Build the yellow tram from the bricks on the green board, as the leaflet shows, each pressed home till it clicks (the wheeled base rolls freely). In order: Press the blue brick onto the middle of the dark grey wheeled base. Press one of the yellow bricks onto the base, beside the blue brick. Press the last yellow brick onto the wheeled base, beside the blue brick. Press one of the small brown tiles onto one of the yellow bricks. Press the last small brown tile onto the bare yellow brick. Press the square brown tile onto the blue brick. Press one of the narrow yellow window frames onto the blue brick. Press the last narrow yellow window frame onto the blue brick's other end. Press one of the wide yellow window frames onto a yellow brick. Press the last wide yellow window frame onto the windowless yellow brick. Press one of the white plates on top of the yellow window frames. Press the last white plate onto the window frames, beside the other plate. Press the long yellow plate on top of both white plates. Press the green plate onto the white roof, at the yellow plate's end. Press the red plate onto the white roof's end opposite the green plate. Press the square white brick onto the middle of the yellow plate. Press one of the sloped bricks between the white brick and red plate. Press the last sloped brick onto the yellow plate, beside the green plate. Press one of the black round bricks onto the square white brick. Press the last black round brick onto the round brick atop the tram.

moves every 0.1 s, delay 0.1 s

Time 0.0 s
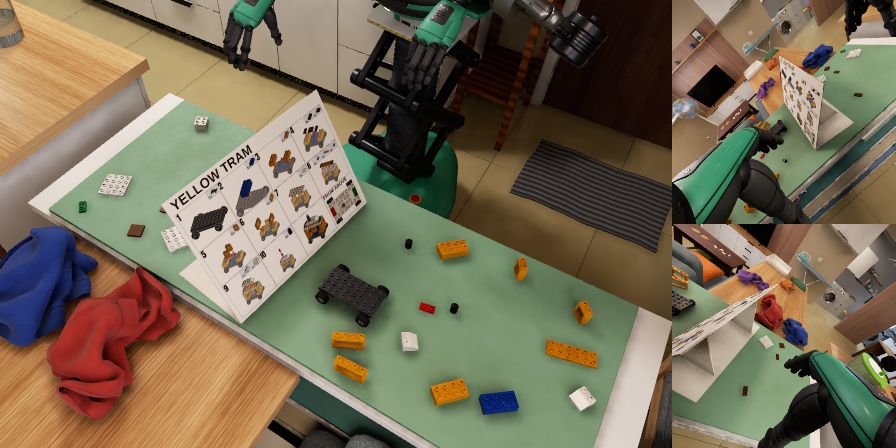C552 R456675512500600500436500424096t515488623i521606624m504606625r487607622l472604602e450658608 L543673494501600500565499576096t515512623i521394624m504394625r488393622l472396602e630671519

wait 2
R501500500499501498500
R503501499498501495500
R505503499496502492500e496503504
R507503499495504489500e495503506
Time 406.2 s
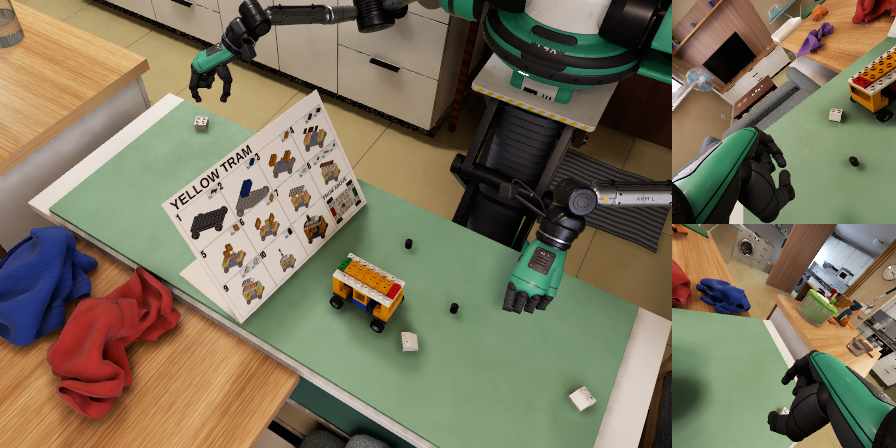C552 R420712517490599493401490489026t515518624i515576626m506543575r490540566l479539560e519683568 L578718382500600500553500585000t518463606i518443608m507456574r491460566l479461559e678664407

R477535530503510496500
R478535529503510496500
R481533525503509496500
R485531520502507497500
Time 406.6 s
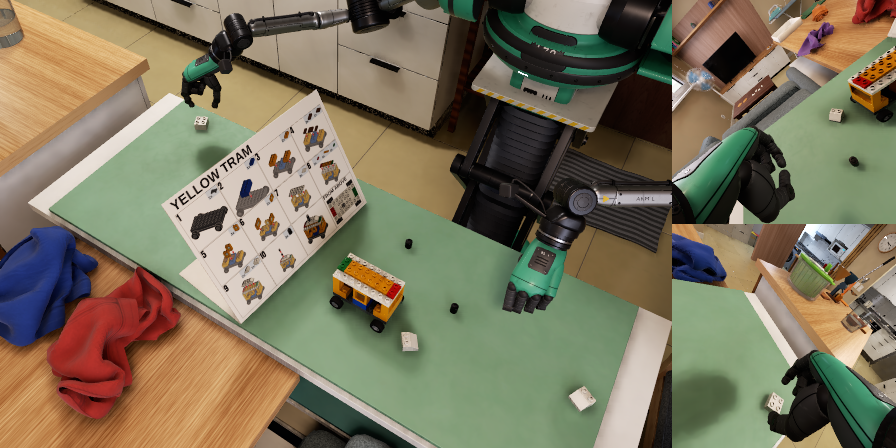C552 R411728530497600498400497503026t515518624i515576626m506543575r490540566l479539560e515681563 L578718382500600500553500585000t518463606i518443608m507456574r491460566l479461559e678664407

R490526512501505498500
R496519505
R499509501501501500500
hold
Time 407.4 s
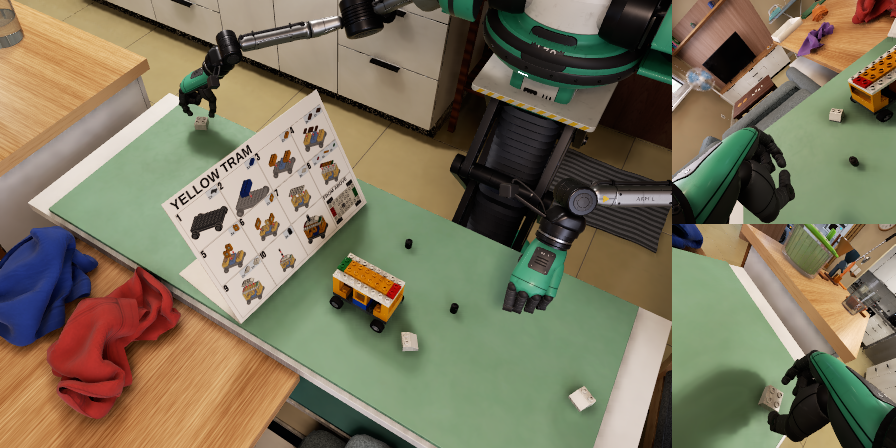C552 R408738535500600500400500509026t515518624i515576626m506543575r490540566l479539560e512682559 L578718382500600500553500585000t518463606i518443608m507456574r491460566l479461559e678664407

R497510502500497501500
R498512502499498501500
R500513501500499500500
R500511500
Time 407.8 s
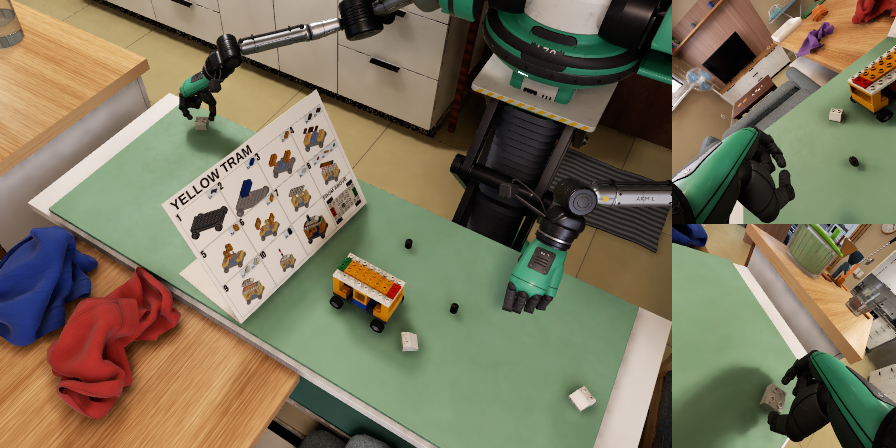C552 R407743535500600500400500506026t515518624i515576626m506543575r490540566l479539560e512682557 L578718382500600500553500585000t518463606i518443608m507456574r491460566l479461559e678664407

R500508500
R500504500
hold
hold
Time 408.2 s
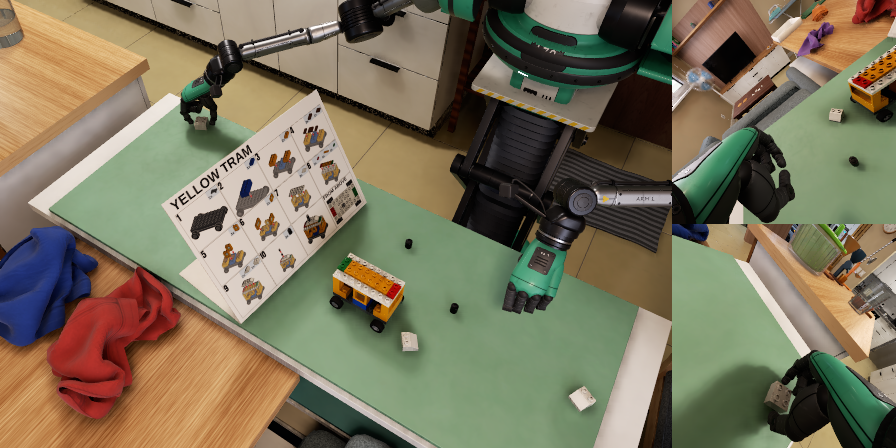C552 R407745535499600500400499506026t515518624i515576626m506543575r490540566l479539560e512682556 L578718382500600500553500585000t518463606i518443608m507456574r491460566l479461559e678664407

Rt500503500i500496500
Rt500505500i500494500
R500500500i500494500
Rt500504500i500494500
Rt500503500i500494500
Rt500503500i500494500
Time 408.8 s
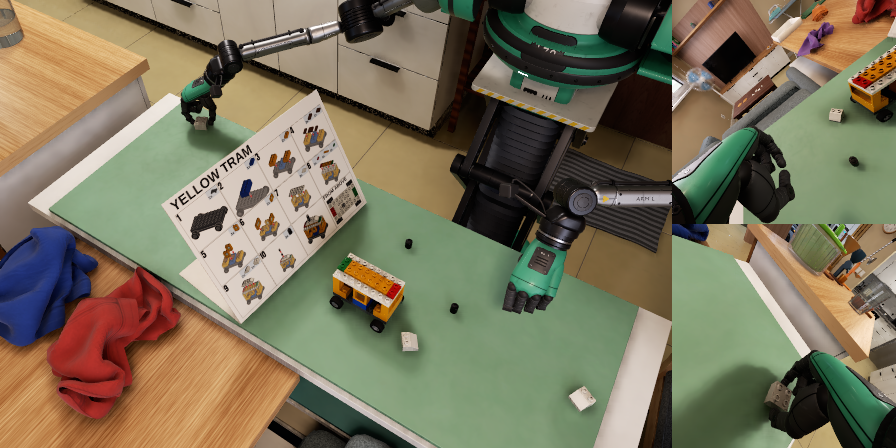C552 R407745535499600500400499506018t515523624i515569626m506543575r490540566l479539560e512682556 L578718382500600500553500585000t518463606i518443608m507456574r491460566l479461559e678664407

Rt500499500i500498499
Rt500508498i501490497m500500498r500500498l500500499
Rt501517496i503483495m500500497r500500497l501500497
Rt502524493i503478493
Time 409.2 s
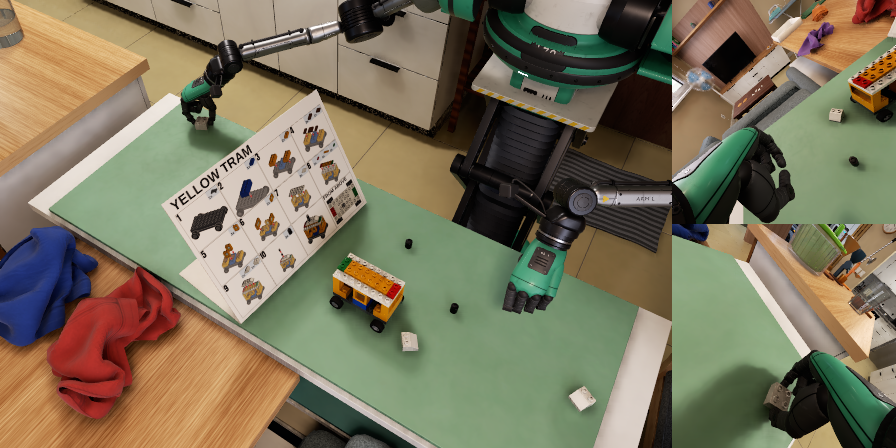C552 R407745535499600500400499506016t515523624i515566625m506544574r490540566l478539560e512682556 L578718382500600500553500585000t518463606i518443608m507456574r491460566l479461559e678664407

Rm500500497r500500497l501501497
Rt502524493m500500497r500500497l501500497
Ri504478492m500500497
Rt502523493m500500497r500500497l500500498
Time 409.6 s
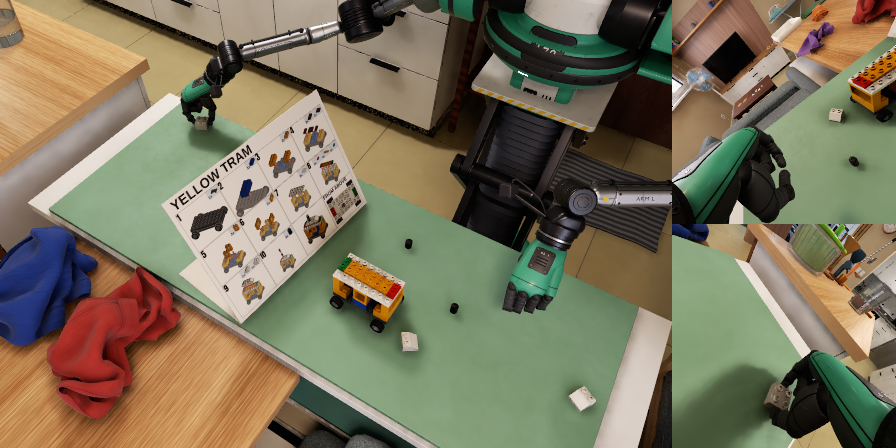C552 R407745535499600500400499506015t515525624i515565625m506544570r490540562l479539556e512682556 L578718382500600500553500585000t518463606i518443608m507456574r491460566l479461559e678664407

hold
R500498500m500500497r500501497l500500498
R500496500
R500492500m500500497r500501498l500501498
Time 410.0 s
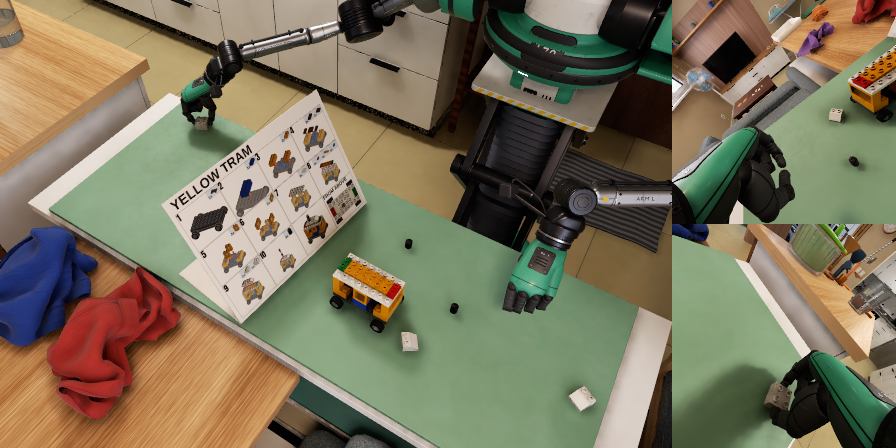C552 R407745535499600500400499506015t515525624i516565625m506544567r490540559l479539554e512682556 L578718382500600500553500585000t518463606i518443608m507456574r491460566l479461559e678664407

R500490500
R500489500m500501497r500501498
R500490500
R500494500r499501499l500501499
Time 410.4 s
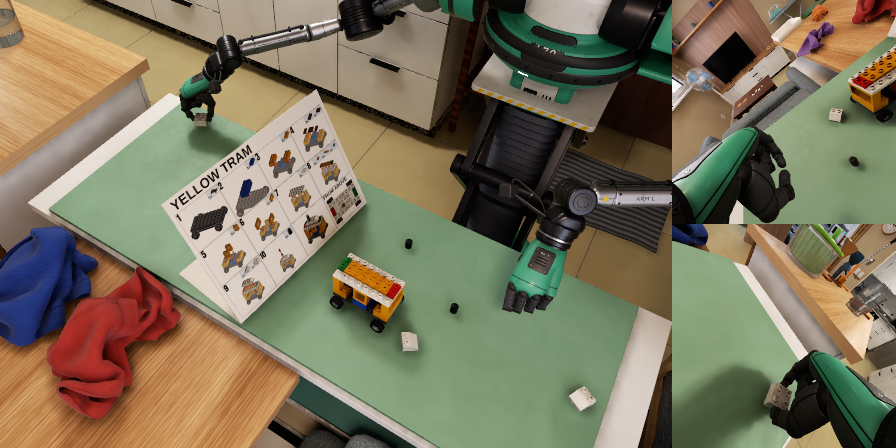C552 R407741535499600500400499506015t515525624i516565625m507544564r490541557l478540552e512682558 L578718382500600500553500585000t518463606i518443608m507456574r491460566l479461559e678664407

hold
hold
R503490497500499500500t503523493r500501499
R506481493500498500500
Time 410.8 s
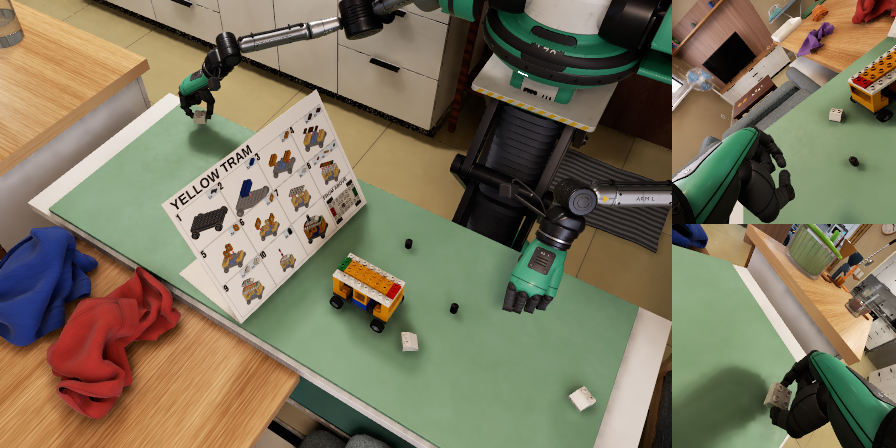C552 R407740535500600500400500506015t515525624i516565625m507545563r490542556l478541551e512681559 L578718382500600500553500585000t518463606i518443608m507456574r491460566l479461559e678664407

R512473485500496500500
R518469477500494499500
R523467471500493499500e506498513
R525467467500493500500e505498511
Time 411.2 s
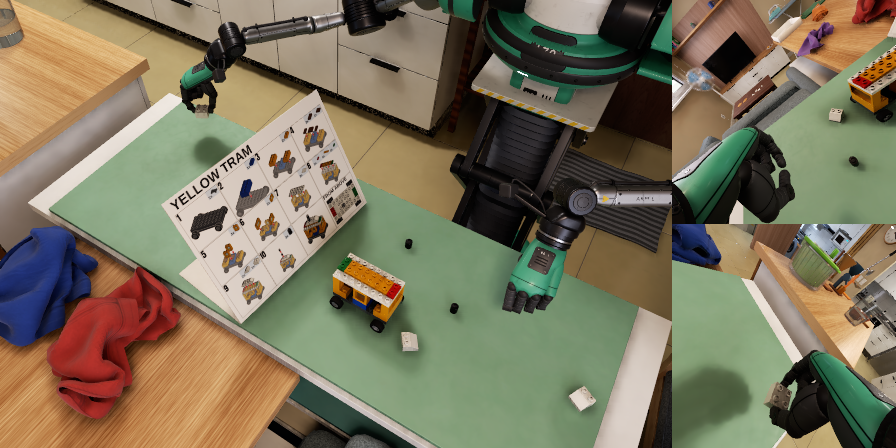C552 R413728528499600500400499499015t515525624i516565625m507545563r490543556l478541551e515681564 L579718382500600500553500585000t518463606i518443608m507456574r491460566l479461559e678664407

R526467466500493500500
R526466467499492499500
R526467467499492499500
R526467466500492499500
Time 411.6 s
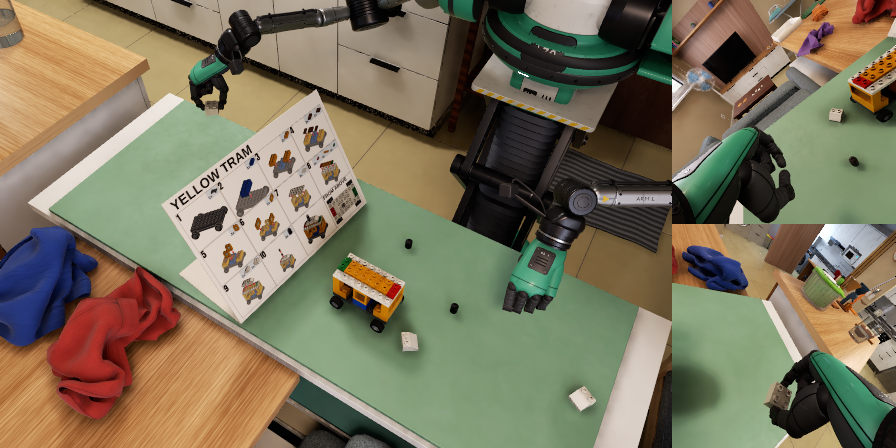C552 R424713513499600500401499488015t515525624i516565625m507545563r490543556l478541551e516681566 L578718381500600500553500585000t518463606i518443608m507456574r491460566l479461559e678664407

R526467466500493499500
R526466466500493499500
R526466467500492499500
R525467467500492500500e487486495
